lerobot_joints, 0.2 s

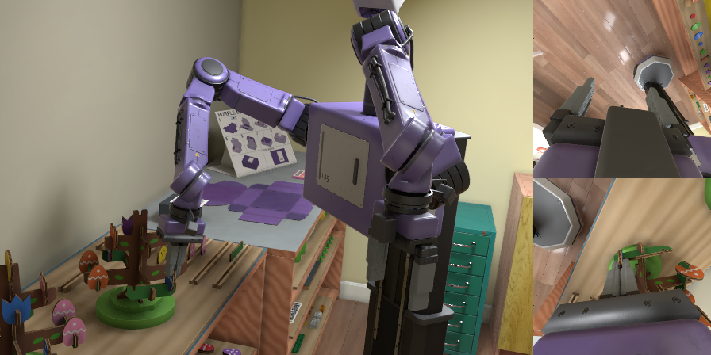R joints 118 28 45 112 76 62 -33, 476 -125 940, 17 -3 -99, 99 4 17, 5. L joints 155 -14 -57 118 53 -75 -48, 333 484 1149, 0 0 -100, 0 -100 0, 94. Torso joints 816. Base. Camera 922 1194 1560, -44 -86 -27, -90 44 6
{"right_j1.pos": 117.7, "right_j2.pos": 28.3, "right_j3.pos": 45.0, "right_j4.pos": 111.7, "right_j5.pos": 76.0, "right_j6.pos": 61.5, "right_j7.pos": -32.7, "right_grip.pos": 6, "left_j1.pos": 155.4, "left_j2.pos": -13.9, "left_j3.pos": -56.8, "left_j4.pos": 117.6, "left_j5.pos": 52.5, "left_j6.pos": -74.5, "left_j7.pos": -47.6, "left_grip.pos": 100, "t1.pos": 816.2, "forward.pos": 0.0, "left.pos": 0.0, "turn_left.pos": 0.0}

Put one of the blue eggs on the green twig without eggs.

{"right_j1.pos": 117.0, "right_j2.pos": 27.9, "right_j3.pos": 44.5, "right_j4.pos": 111.5, "right_j5.pos": 75.1, "right_j6.pos": 61.0, "right_j7.pos": -31.8, "right_grip.pos": 0, "left_j1.pos": 155.3, "left_j2.pos": -14.0, "left_j3.pos": -56.7, "left_j4.pos": 117.6, "left_j5.pos": 52.5, "left_j6.pos": -74.6, "left_j7.pos": -47.5, "left_grip.pos": 100, "t1.pos": 816.1, "forward.pos": 0.0, "left.pos": 0.0, "turn_left.pos": 0.0}
